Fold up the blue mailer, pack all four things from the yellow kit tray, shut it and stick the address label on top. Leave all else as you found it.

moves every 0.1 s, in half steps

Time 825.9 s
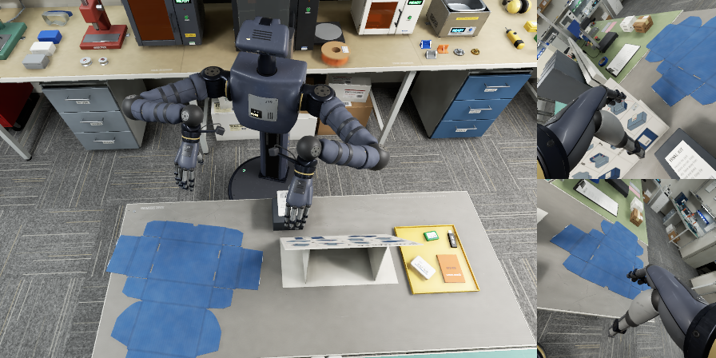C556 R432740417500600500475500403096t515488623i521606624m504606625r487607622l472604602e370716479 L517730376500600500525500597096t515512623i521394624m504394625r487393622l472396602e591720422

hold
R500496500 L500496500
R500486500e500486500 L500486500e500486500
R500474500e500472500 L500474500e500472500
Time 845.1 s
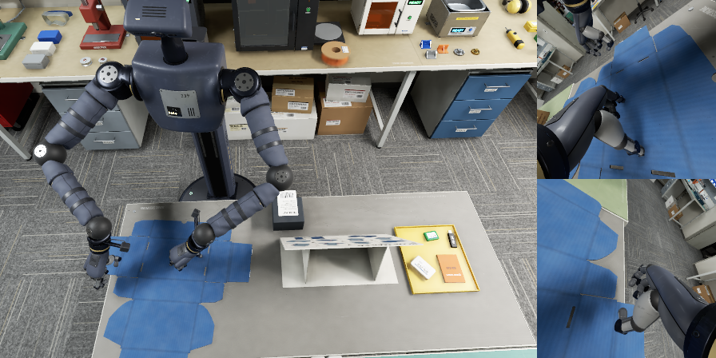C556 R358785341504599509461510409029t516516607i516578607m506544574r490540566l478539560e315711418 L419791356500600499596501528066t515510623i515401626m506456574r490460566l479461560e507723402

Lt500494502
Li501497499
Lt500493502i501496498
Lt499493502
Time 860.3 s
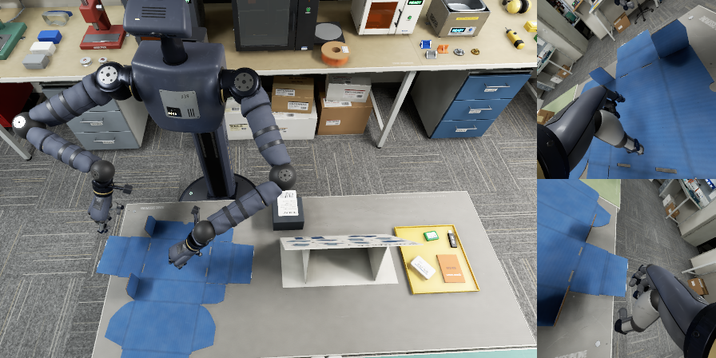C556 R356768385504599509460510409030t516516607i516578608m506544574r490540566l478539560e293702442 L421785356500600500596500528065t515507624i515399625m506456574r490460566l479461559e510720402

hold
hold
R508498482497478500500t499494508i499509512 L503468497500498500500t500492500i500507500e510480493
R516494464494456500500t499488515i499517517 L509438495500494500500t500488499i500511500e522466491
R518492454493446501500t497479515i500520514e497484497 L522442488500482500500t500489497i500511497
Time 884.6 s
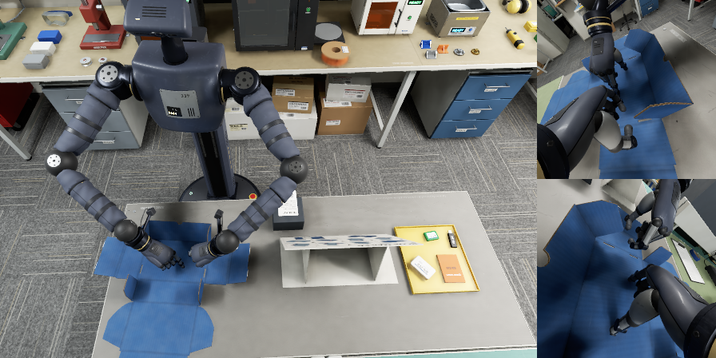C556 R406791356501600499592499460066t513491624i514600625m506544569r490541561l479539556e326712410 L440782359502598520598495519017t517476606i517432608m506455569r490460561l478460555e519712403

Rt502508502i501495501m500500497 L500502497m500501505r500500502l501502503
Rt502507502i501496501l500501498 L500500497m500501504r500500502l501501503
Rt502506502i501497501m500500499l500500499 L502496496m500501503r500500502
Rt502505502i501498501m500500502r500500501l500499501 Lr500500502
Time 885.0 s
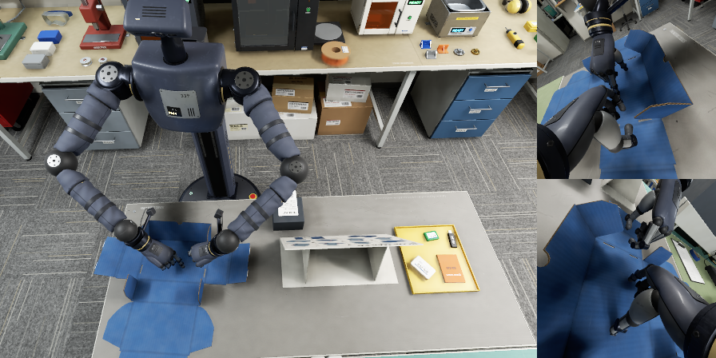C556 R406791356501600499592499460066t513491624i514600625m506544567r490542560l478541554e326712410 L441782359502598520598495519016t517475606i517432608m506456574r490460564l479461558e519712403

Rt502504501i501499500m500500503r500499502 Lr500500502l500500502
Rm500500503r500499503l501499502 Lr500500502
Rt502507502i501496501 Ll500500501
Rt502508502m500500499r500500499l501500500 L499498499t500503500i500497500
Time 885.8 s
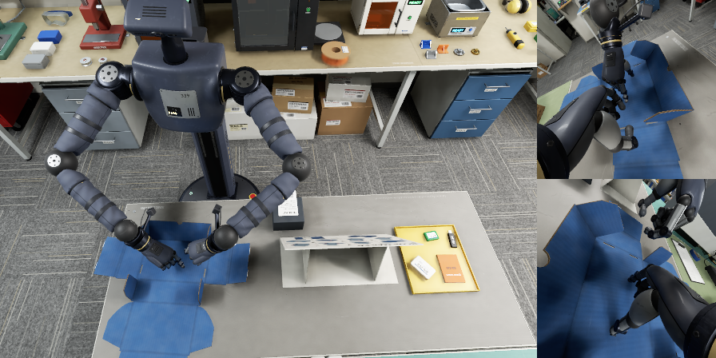C556 R406791356501600499592499460066t513490623i514599626m506544568r490542560l478541554e326712410 L440770355501599517598495519020t517478606i517429608m506457574r490460566l479461560e521708402

Ri501497501 L497478425480500502500e478488482
Rt502507502i501498501l501500500 L495502411477500502500e466498480
Rt502506502m500500501r500500501l501500501 L494514403474500502500e460504480
L495516402472500501500
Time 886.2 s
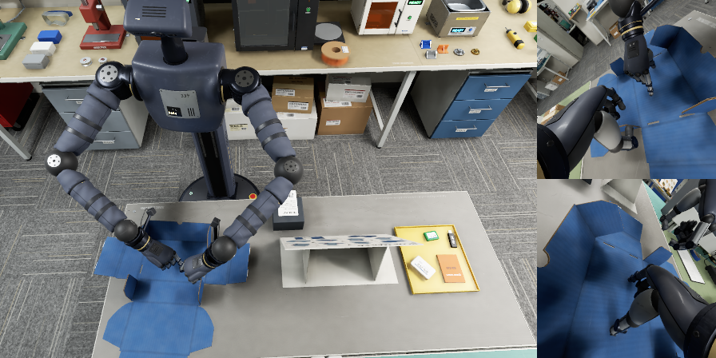C556 R406791356501600499592499460066t513491624i514599626m506544567r490542560l479541554e327712410 L439770336500600500598500519020t517478606i517429608m506457574r490460566l479461560e514707398

Rl500499501 L495516402472500501500
Rt502509502i501495501 L496516406474500502500
Rt502510502i501494501m500500499r500500499l500500499 L497512438482498500500
Rm500500497r500500498l500501498 L498508474
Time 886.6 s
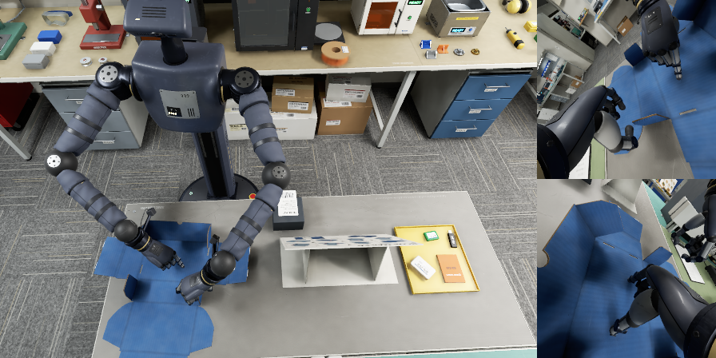C556 R406791356501600499591499460065t513490623i514597626m506544567r490542560l478540554e326712410 L438772320499599485598504519020t517478606i517429608m506457574r490460566l479461560e504710394

Rr500501497
Rt502509503i501497501m500501498 L501504499500500500500
Rt502508502i501498500
Rt502507502i501499500m500500501r500499501 L499506496t500497500i500504500
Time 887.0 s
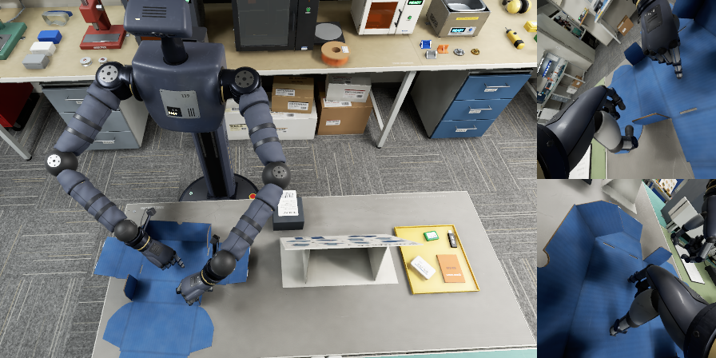C556 R406791356501600499592499460066t513490624i514598626m506545565r490543558l478541553e326712410 L438772320499599484598504519020t517478606i517429608m506457574r490460566l479461560e504710395

Rm500499502r500499502l501500501 L499520496t500495500i500505500
L499536496i500505500
Rm500500502l501499501 L500542497t500497500i501505500
L500538497t500498500i501505500
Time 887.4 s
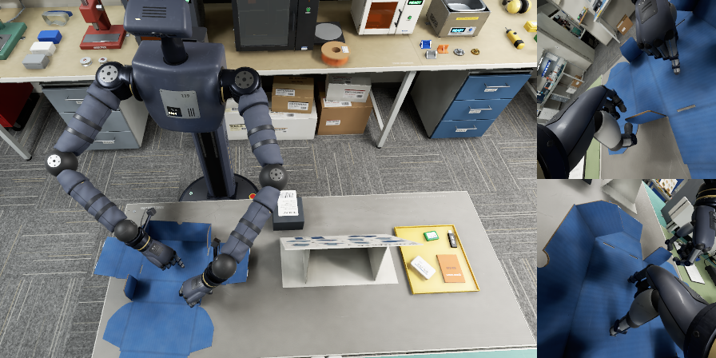C556 R406791356501600499592499460066t513490623i514598626m506544567r490541560l479540554e327712410 L438779320499599484598504519012t517473606i518435608m506457574r490460566l479461560e502713395

L500524497i501505500
Lt500498500i500505500
Lt500497500i500505500
Lt500496500i500505500
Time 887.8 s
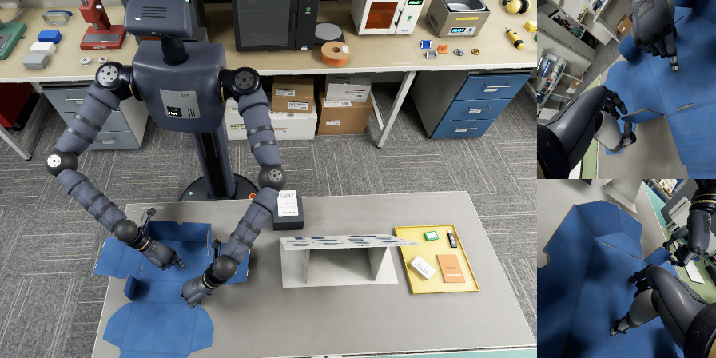C556 R406791356501600499592499460066t513490623i514598626m506544568r490541560l479540554e327712410 L438780320499599484598504519006t517470606i518441608m507457574r490460566l479461560e501714395

Lt501496500i501505500
Lt501496500i501505500
Lt500496500i501505500
Lt499496500i500504500
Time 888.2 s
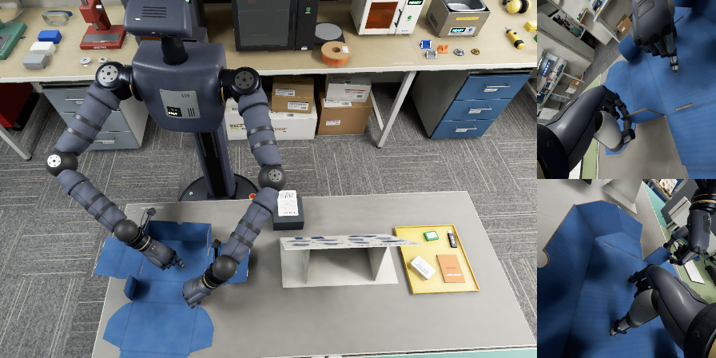C556 R406791356501600499592499460066t513490623i514598626m506544568r490541560l479540554e327712410 L439780320499599484598504519000t518465607i519447608m507457574r490460566l479461560e501714395

Lt500497500
L499502499t500499500
L500496506497500500500t501496497i501506496m500500499r500500499l500500499
L501490516494500500500t502490493i503512491m500500497r500500497l501500497
L501484528492500500500t502484489i504516487e552486515
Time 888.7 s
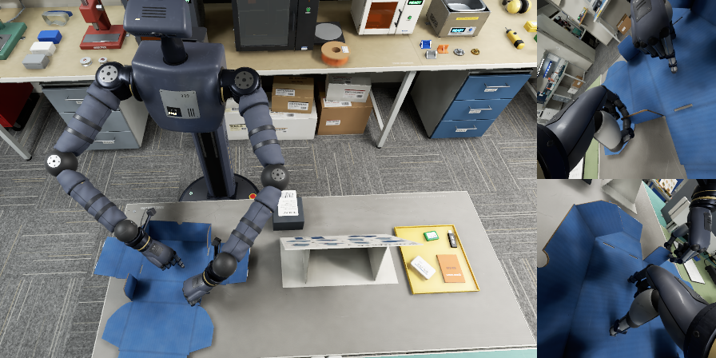C556 R406791356501600499592499460066t513490623i514598626m506544568r490541560l479540554e327712410 L438779322499598482598505519000t517464606i519448608m507457573r490460565l479461559e505714396

L504482540489500499500i504515488m500500497r500500497e561482520
L505486550487500501500t502483490i504516488m500500497r500500497l501500497e564482523
L503492554489500502500m500500497
L504498555489500502500m500500497r500500497
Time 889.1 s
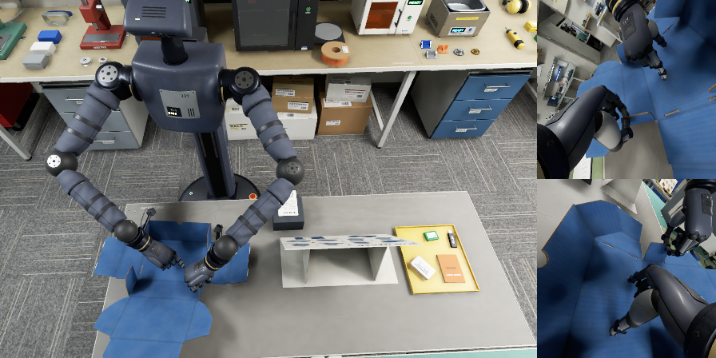C556 R406791356501600499592499460066t513490623i514598626m506544568r490541560l479540554e327712410 L439776331498596472598507519000t516463606i519449608m507456569r490460561l479461555e517711401

L503506554487500501500m500500497r500499497l500500498
L502508538
Li504516489m500500497r500499498l500499498
hold
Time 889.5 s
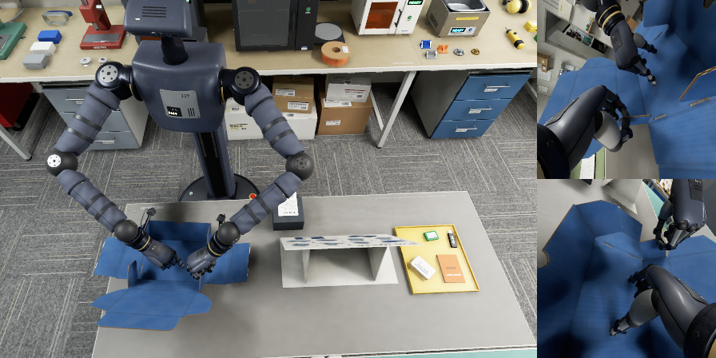C556 R406791356501600499592499460066t513490623i514598626m506544568r490541560l479540554e327712410 L440776338497594466598509518000t515463606i519449608m507456566r490459558l479461553e523710405

Lt505484489m500500497r500499498
L501506501501500499500
L503512516497500500500m500499498l500499499
L503518533494498500500
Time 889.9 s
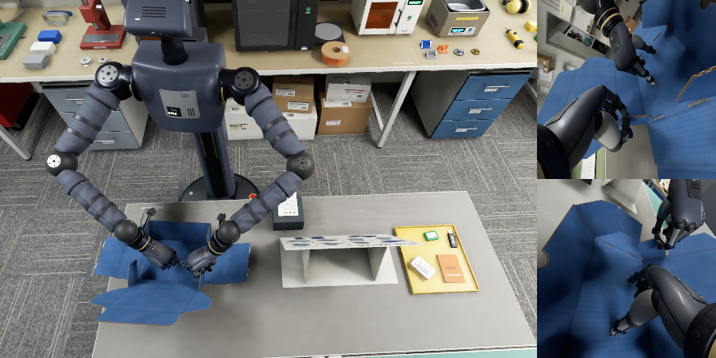C556 R406791356501600499592499460066t513490623i514598626m506544568r490541560l479540554e327712410 L439776340497593464598510518000t515463607i519449608m507456563r490458557l479460552e524710405

L505526541492498500500r499499499
L505530538489498499500
L504534537489500499500r499499499l500499499
L504538531492500500500
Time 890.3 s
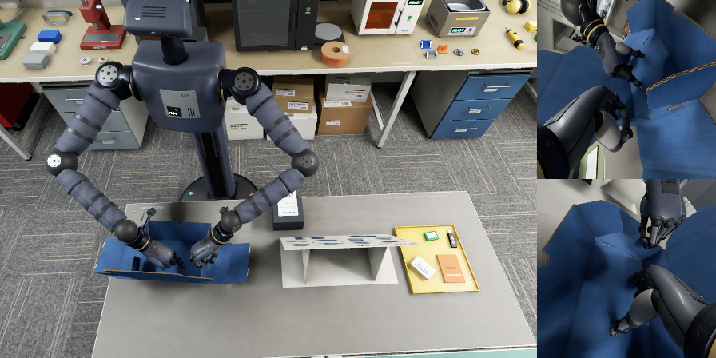C556 R406791356501600499592499460066t513490623i514598626m506544568r490541560l479540554e327712410 L440781348497590456598512517000t516463607i519449608m507455563r490457556l478459551e529715411

L503532519
L503526506499498499500
L503522497
L504522496
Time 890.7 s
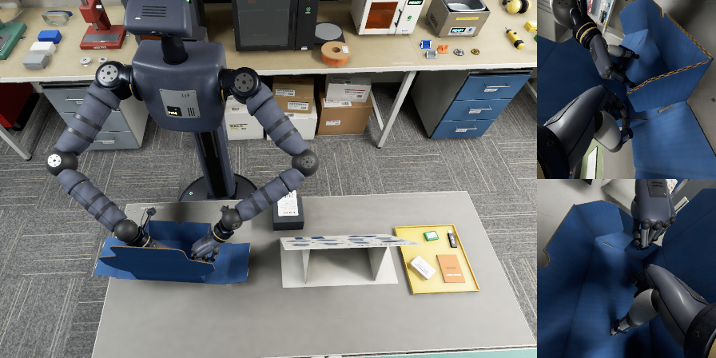C556 R406791356501600499592499460065t512490624i514598626m506544568r490541560l479540554e327712410 L440783350497589454598512517000t516464606i519449607m507455563r490457555l478458551e529719414

L506522495
Lt505483489i503515491
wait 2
R494498505
R493468504
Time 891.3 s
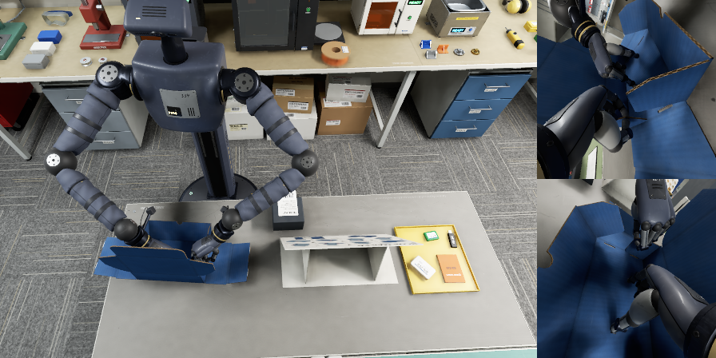C556 R406790357500600500592500460059t514495625i515594627m506544568r490541560l479540554e326712410 L440784350496589454598512517000t515464605i520449607m507455563r490457555l478458551e529719414

R496428498r500500501l500500501
R496396493t501497499i500508498m500500506r500499504l500499503e472440496
R495388494r500499503e475436496
R492394500499498499500m500500505e471444504
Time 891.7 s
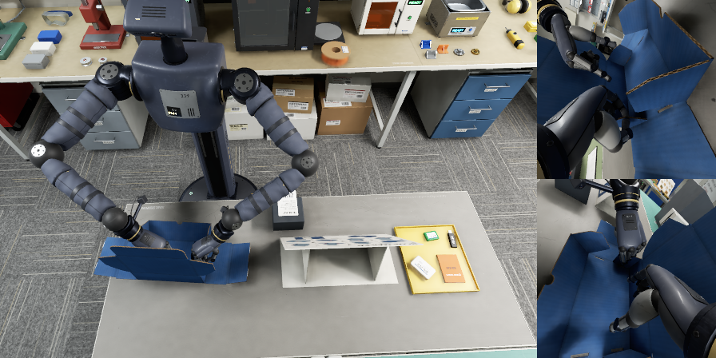C556 R404768356500600499592499460062t515494624i515598626m506544573r490540563l479539557e321701410 L439784350496589454598512517000t515464605i520449607m507455563r490457555l478458551e529719414

R475418520482492492500r500500502l500500502
R458446543464484484500t500499500
R444480564453480478500r500500502
R444506569449478476500r500500502l501500501
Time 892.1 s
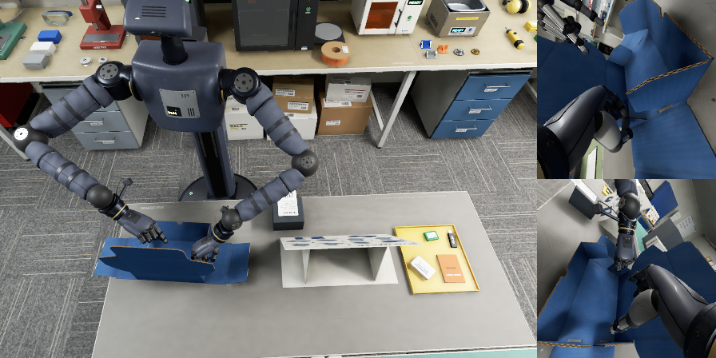C556 R396758366514595472594479474064t515492624i515599626m506544574r490540565l478539559e305698423 L439784350497589454598512517000t515464605i520449607m507455563r490457555l478458551e529719414

R456514556458482481500 Lt506483490
R473512538472486487500
R482510527479490489500
R482510525479492489500
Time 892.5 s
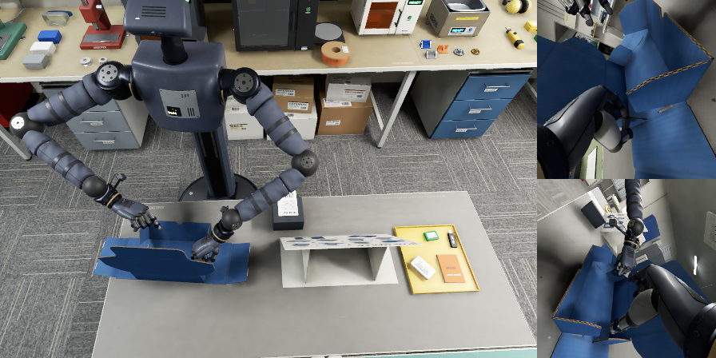C556 R390759374526585454593465489064t515492624i515599626m506544574r490540566l479539559e295699439 L439784350496589454598513517000t516464605i520449607m507455563r490457555l478458551e529719414

R477510526481492491500
R479510524479490492500
R479510524479490492500
R479510522479492492500
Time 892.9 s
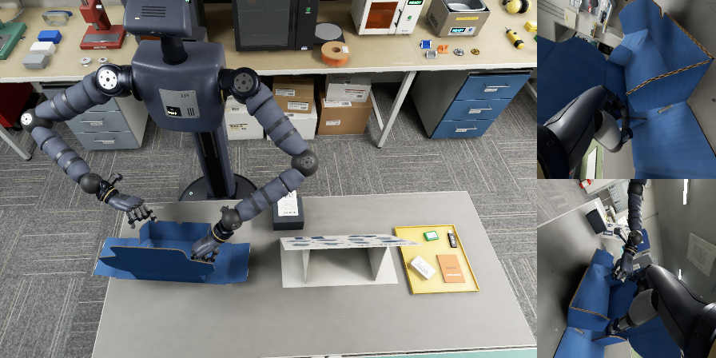C556 R386761380535575444591459500064t515492624i515599626m506544574r490540566l479539559e291709453 L439784350496589454598512517000t516464605i520449607m507455563r490457555l478458551e529719414

R479508522479492492500
R479510522481492491500
R481508520481492491500
R488506511488496495500
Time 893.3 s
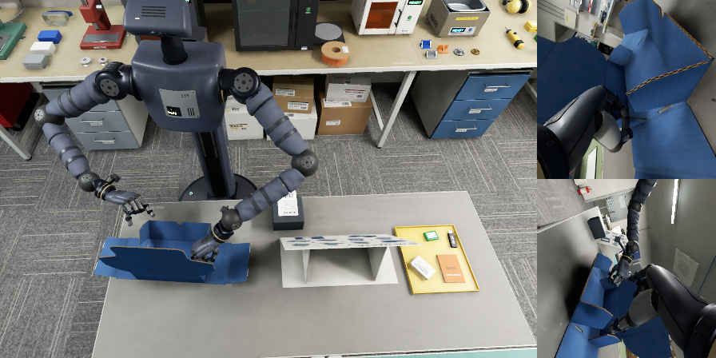C556 R381761385542564436588454512064t515492624i515599626m506544574r490540566l479539559e292718468 L439784350496589454598512517000t516464605i520449607m507455563r490457555l478458551e529719414

R497504500494498500500 Lt507483490i503514492
hold
R502502496500500500500
hold
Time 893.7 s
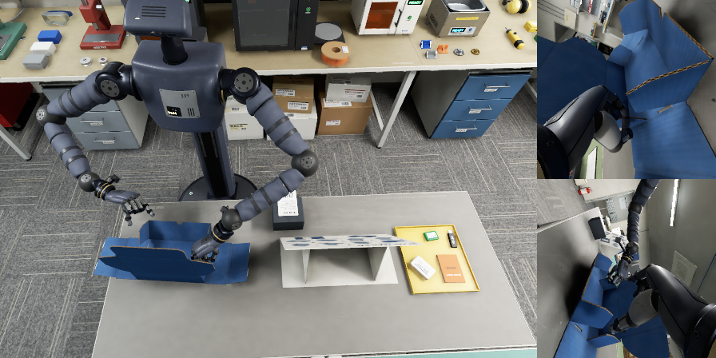C556 R381761385542564435588454512064t515492624i515599626m506544574r490540566l479539559e292719469 L439784350496589454598512516000t516464605i519449607m507455563r490457555l478458551e529719414

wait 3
R502502496
R502502493
hold
hold
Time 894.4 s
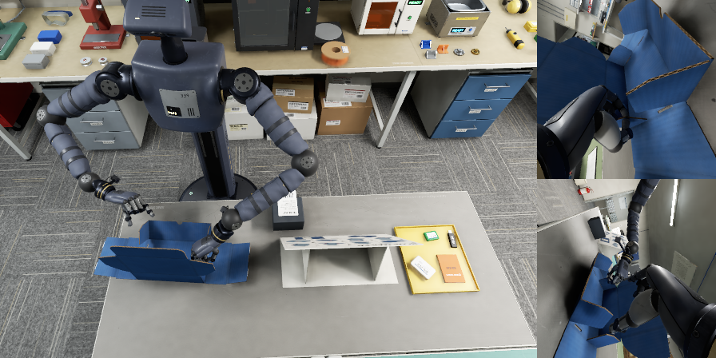C556 R382762384542564436588454512064t515492624i515599626m506544574r490540566l479539559e293719469 L439784350496589454598512516000t516464605i519449607m507455563r490457555l478458551e529719414

hold
Rt505503501i501504499m500500501 Lt508482489
Rt532521501i503514495m499499515r500499505l500500502
Rt555550489i506530485m497528546r498509534l500500514
Rt553576469i509534479m497581544r494551554l492520540
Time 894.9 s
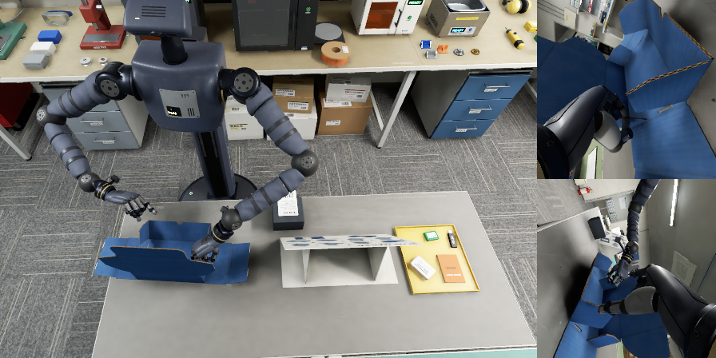C556 R382762384542564435588454512048t559522622i519619618m505553608r490541587l479538568e293719469 L439784350496589454598512516000t516464605i519449607m507455563r490457555l478458551e529719414

Rt519586454i509530477m499602515r493595532l482562538
Rt488567459m501579487r495590502l480577515
Ri503509491r498557478l486563487
Rm500510491l497529483
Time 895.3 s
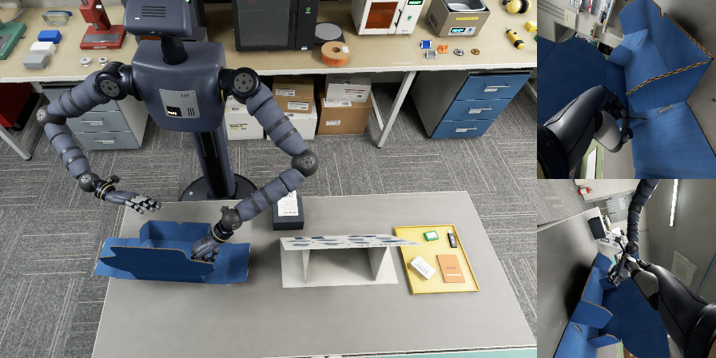C556 R382761384542564435588454512027t560601576i526639602m504648608r483640603l459616591e293719469 L439784350496589454598512516000t516464605i519449607m507455563r490457555l478458551e529719414

Rt493504498i501504496m500506493r499508492l501510491
R501514483l501504496
R501540459500500500500t498501500i500503496
R499560442i500503496r500501499
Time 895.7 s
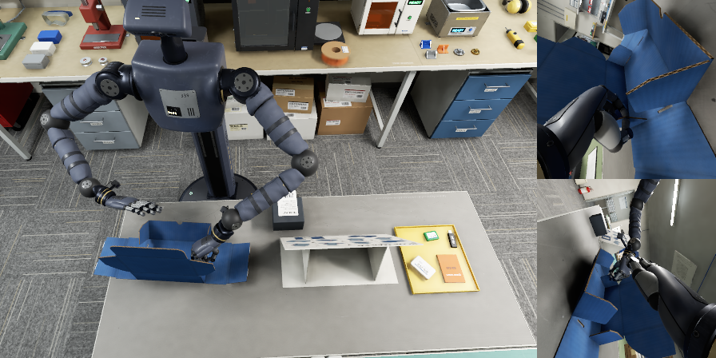C556 R381767379543563435588454513029t556604575i527643598m504653602r482644598l460623585e295723467 L439784350497589454598512516000t516464606i519449607m507455563r490457555l478458551e529719414

R498566435497500500500i500501498
R497558440500500500500
R498548450506500500500t501500500
R499536457511500501500
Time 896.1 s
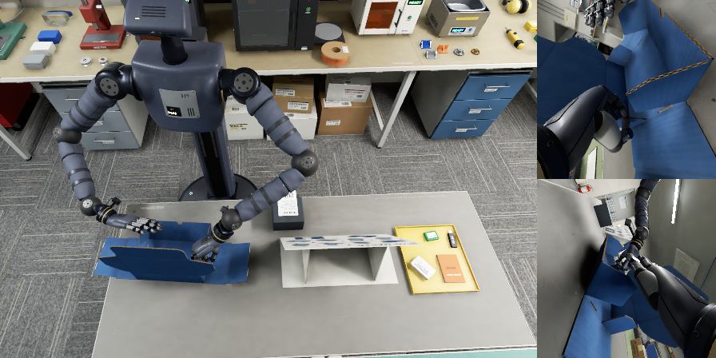C556 R381778368543564437588453512030t557603575i527644596m504653602r482645597l460623585e303733460 L439784350497589454598512516000t516464606i519449607m507455563r490457555l478458551e529718414

R500528467520500501500
R501522472527502500500t497501500
R503522476534502499500t496501500
R502524479537500499500
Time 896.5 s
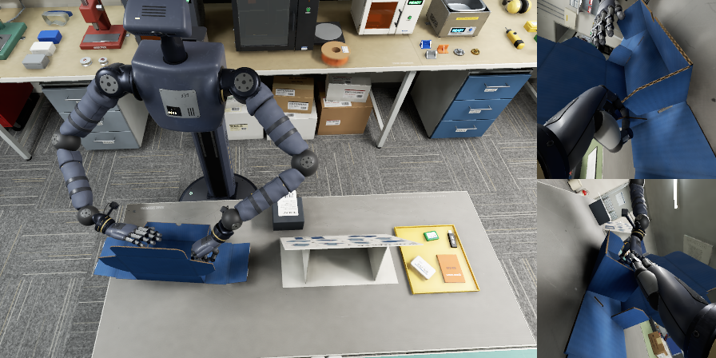C556 R381782363544576451587451502028t552605574i527644596m504653602r482645597l460623585e306733451 L439784350497589454598512516000t516464606i519449607m507455563r490457555l478458551e529719414

R502524479537500499500t500499500
R502526482537500499500t503498501
R504528483537500499500t504498501
R504530483537500499500e521494454
